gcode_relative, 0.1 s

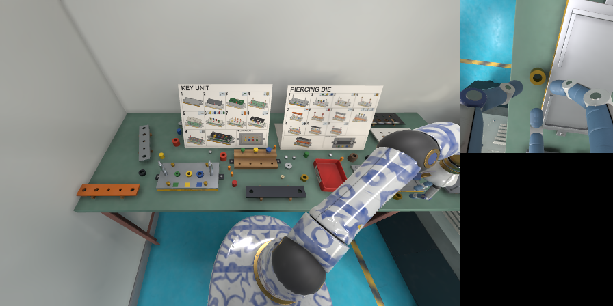R 315 -544 78, -1 0 -100, 94 -35 -1, 40, tips 0 -28 147, 25 14 147, -24 14 147. Base. Camera 15 151 687, 61 0 -79, 0 -100 0

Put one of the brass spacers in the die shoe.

G91 G1 X-0.3 Y-0.3 Z-2.9 A0.0 B0.0 C3.7 S41.3
